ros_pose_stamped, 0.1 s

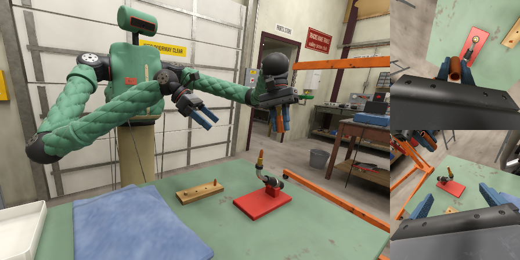R 775 168 1152, 54 61 -58, 76 -65 1, 110. L 875 375 1147, 34 -2 -94, -90 -28 -33, 24. Camera 1272 -113 1276, -88 39 -26, 40 92 5
right_pose: {position: {x: 0.7750, y: 0.1676, z: 1.1517}, orientation: {x: -0.807, y: -0.371, z: -0.420, w: 0.186}}
right_gripper: {position: 0.1096}
left_pose: {position: {x: 0.8746, y: 0.3748, z: 1.1469}, orientation: {x: -0.787, y: 0.591, z: -0.145, w: 0.098}}
left_gripper: {position: 0.0241}

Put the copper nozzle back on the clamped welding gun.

right_pose: {position: {x: 0.7570, y: 0.1384, z: 1.1554}, orientation: {x: -0.809, y: -0.368, z: -0.420, w: 0.184}}
left_pose: {position: {x: 0.8725, y: 0.3457, z: 1.1395}, orientation: {x: -0.796, y: 0.598, z: -0.077, w: 0.056}}
left_gripper: {position: 0.0000}
